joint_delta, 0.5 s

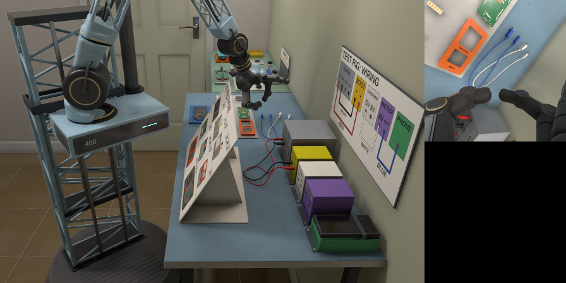R joints -63 20 10 128 -19 3 -1, 255 600 133, 13 48 -87, -5 88 48, 11, tips 0 -18 158, 30 123 159, 0 16 160, -30 124 157. Torso joints 492. Base. Camera 1170 -339 683, -70 53 -49, 60 80 1

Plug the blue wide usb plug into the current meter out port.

R407602506326676751653501t500500500i500503498m500500500r500500500 B500500500
